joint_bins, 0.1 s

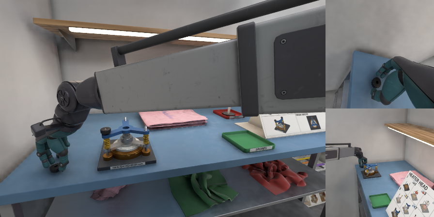R joints -54 79 201 2 -42 -4, 488 646 24, 0 0 -100, 55 84 0, 38, tips 15 20 122, 24 72 123, 7 74 122, -9 32 79, -18 32 70. Torso joints 715. Base. Camera 72 425 291, 95 -18 -26, -18 -98 2

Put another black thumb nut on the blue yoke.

128 127 128 128 129 128 84 128 129 128 128 127 128 128 127 128 128 128 128 128 128 128 128 128 128 128
